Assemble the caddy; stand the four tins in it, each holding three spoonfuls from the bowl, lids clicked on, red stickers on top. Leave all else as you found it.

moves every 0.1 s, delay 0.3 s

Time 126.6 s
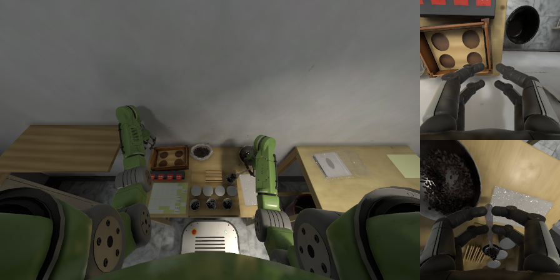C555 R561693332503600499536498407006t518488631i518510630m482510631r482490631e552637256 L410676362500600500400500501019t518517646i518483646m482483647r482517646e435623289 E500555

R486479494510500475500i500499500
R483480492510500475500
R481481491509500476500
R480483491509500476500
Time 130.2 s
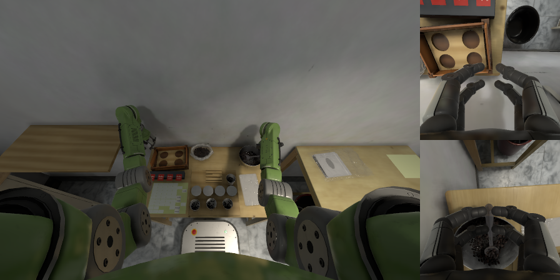C555 R585696355514599497496497400006t518489630i518510631m482510631r482490631e559632282 L410676362500600500400500501019t518517646i518483646m482483647r482517646e435623289 E500555

R496492493500497507500r500501499
R487497488500493502500i500499500
R478500482500489500500
R471500479500486499500t500501500
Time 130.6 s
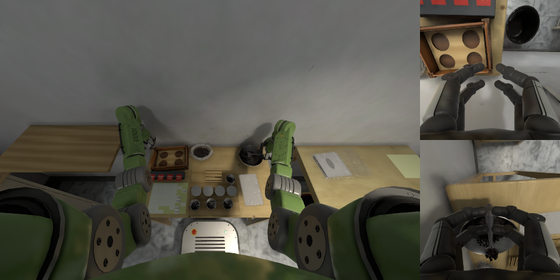C555 R586693356489599497498497400006t518489630i518510630m482510631r482490631e565629284 L409676362500600500400500501019t518517646i518483646m482483647r482517646e435623289 E500555

R467501476500485500500r500502499
R466501475500485500500
R465501475500484500500
R464501475500484500500r500501500
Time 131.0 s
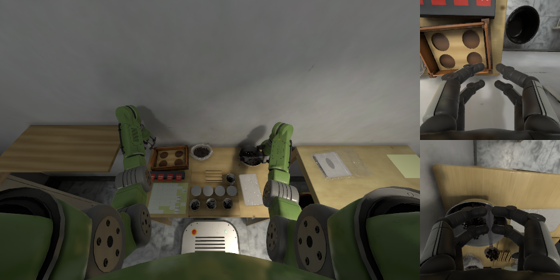C555 R576693348490599496515498401006t518489630i518510631m482510630r482490631e559632275 L410676362500600500400500501019t518517646i518483646m482483647r482517646e435623289 E500555

R463501474500484500500
R462501473500485500500
R461501473499485500500m500499500
R461501473499484500500
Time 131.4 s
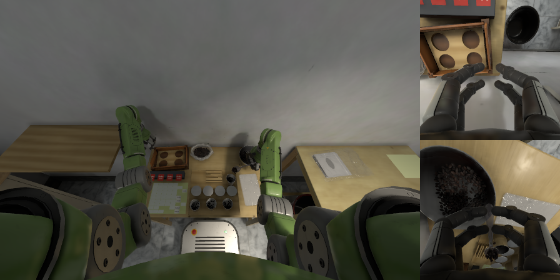C555 R563694339491599495535498406006t518489631i518510631m482510630r482490631e555635266 L410676362500600500400500501019t518517646i518483646m482483647r482517646e435623289 E500555

R460501473500484500500
R459501472500485500500t500500499
R459501471500485500500
R461501472500486501500
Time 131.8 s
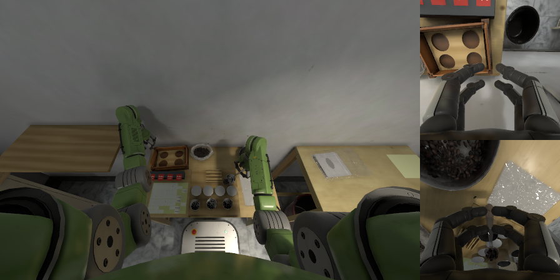C555 R546694328494600493556497417006t518489631i518510631m482510631r482490631e551636255 L410676362500600500400500501019t518517646i518483646m482483647r482517646e435623290 E500555

R469501478500489501500
R479501484499492501500t500501500
R489500492499496501500
hold
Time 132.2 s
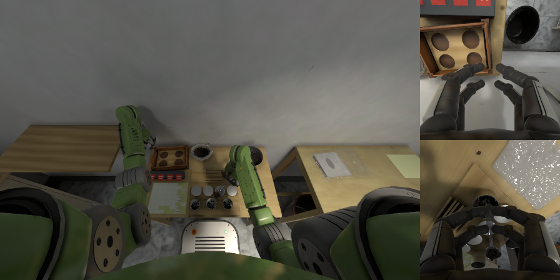C555 R529695317497600493573497431006t518488630i518510631m482510631r482490631e550636246 L410676362500600500400500501019t518517646i518483646m482483647r482517646e435623290 E500555

hold
hold
hold
hold
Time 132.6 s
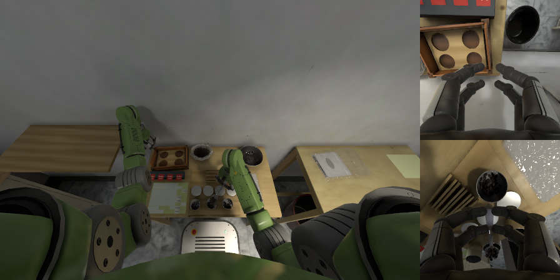C555 R523695313497600492578497437006t518488631i518510631m482510631r482490631e550637245 L410676362500600500400500501019t518517646i518483646m482483647r482517646e435623290 E500555

hold
R500494498506500495500
R498488496513500490500
R496484494517499487500
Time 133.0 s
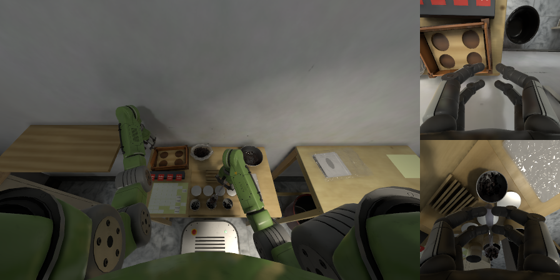C555 R523695313497600491577497437006t518488631i518510631m482510631r482490631e550637245 L410676362500600500400500501019t518517646i518483646m482483647r482517646e435623290 E500555

R495482492520499485500
R493480490521500484500
R492479489521500483500
R491479487521500483500
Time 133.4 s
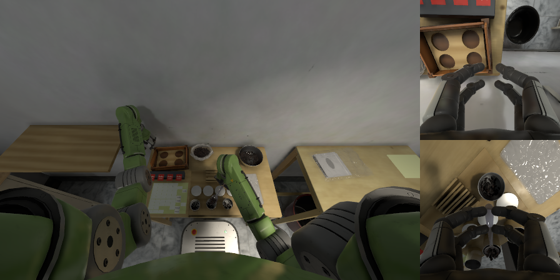C555 R522691312509599507577498437006t518488631i518510631m482510631r482490631e553636239 L410676362500600500400500501019t518517646i518483646m482483647r482517646e435623290 E500555

R489479485521500484500
R487481483521500484500
R487483482520500484500
R488487483517500486500
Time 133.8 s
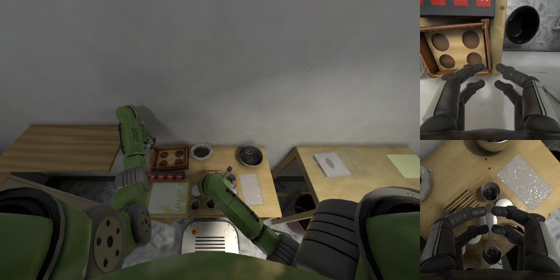C555 R520682308532588537577499436006t518488631i518510631m482510631r482490631e559635237 L410676362500600500400500501019t518517646i518483646m482483647r482517646e435623290 E500555

R490490486513501489500
R497486495
R506480505499501500500
R521479517496505503500
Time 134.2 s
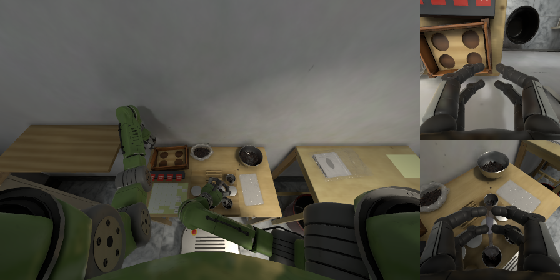C555 R515674302548564559577501437006t518488631i518510631m482510631r482490631e558633242 L410676362500600500400500501019t518517646i518483646m482483647r482517646e435623290 E500555

R534482527497510502500
R546489536499514501500
R555496543500518499500
R559499545501520499500
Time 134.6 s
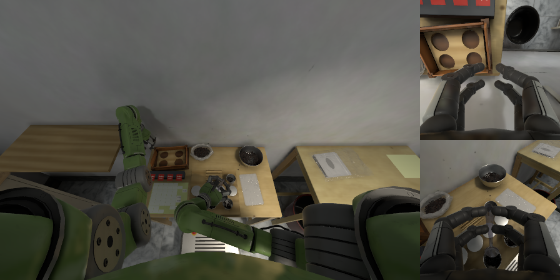C555 R519665306553562558574501433006t518488631i518510631m482510631r482490631e558630241 L410676362500600500400500501019t518517646i518483646m482483647r482517646e435623290 E500555

R558499545501520499500
R558499545501520499500
R558499545501520499500
R557499545501520498500
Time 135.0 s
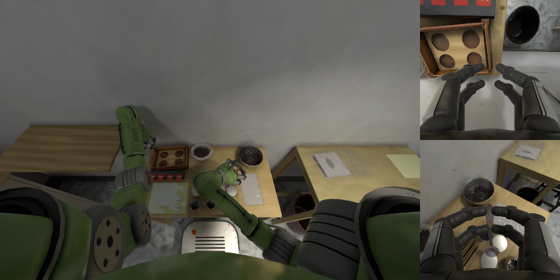C555 R539664321564563544557500418006t518488631i518510631m482510631r482490631e554632241 L410676362500600500400500501019t518517646i518483646m482483647r482517646e435623290 E500555

R556499545501520498500
R555499544502519499500
R552500542502519499500
R544506536501516498500
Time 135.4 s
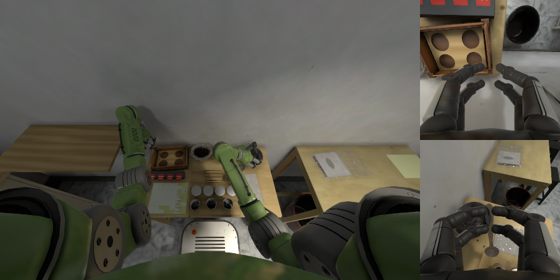C555 R564663340576561523530499404006t518488631i518510631m482510631r482490631e546633255 L410676362500600500400500501019t518517646i518483646m482483647r482517646e435623290 E500555

R534514528501512497500
R520526515501506496500
R508535505501502494500
R502533500501500494500
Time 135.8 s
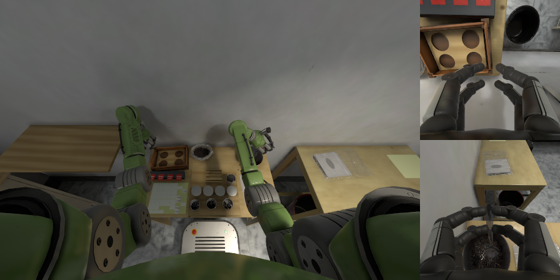C555 R585664357581559501502499400006t518488631i518510631m482510631r482490631e545629279 L410676362500600500400500501019t518517646i518483646m482483647r482517646e435623289 E500555

R500526500501499498500
R502521503501499508500
R504520506501499518500
R503519506501499524500
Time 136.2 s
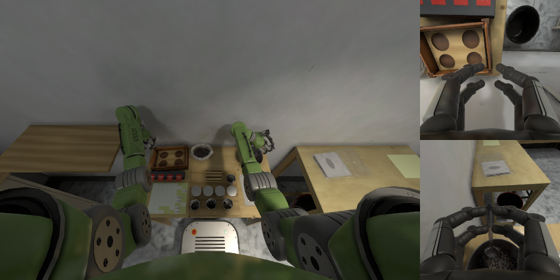C555 R590677361585552496495500400006t518488631i518510631m482510631r482490631e546629288 L410676361500600500400500501019t518517646i518483646m482483647r482517646e435623289 E500555

R499519503501500524500
R495519498501500524500
R492518495500500523500
R491513493500500520500
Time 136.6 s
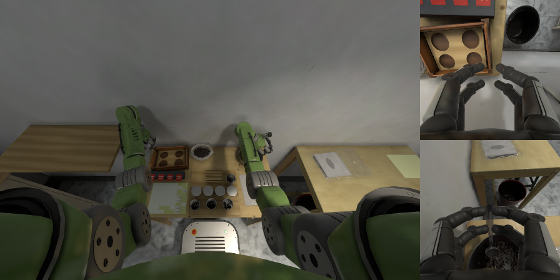C555 R591686363573569497496500400006t518488631i518510631m482510631r482490631e549629289 L410676362500600500400500501019t518517646i518483646m482483647r482517646e435623289 E500555

R492508493500500518500
R495504495501500518500
R498503495501500519500
R500502495500500520500
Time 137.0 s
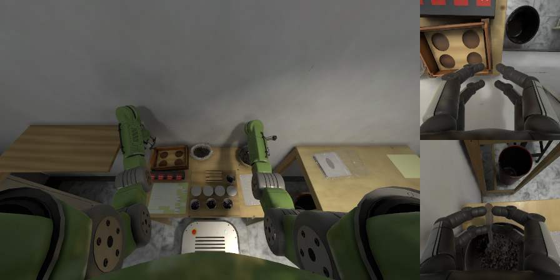C555 R587694362547588497496498400007t518488631i518510631m482510631r482490631e553630287 L410676362500600500400500501019t518517646i518483646m482483647r482517646e435623289 E500555

R501500496500500519500
R503498497501500520500
R505498496501500520500
R506493498500500517500
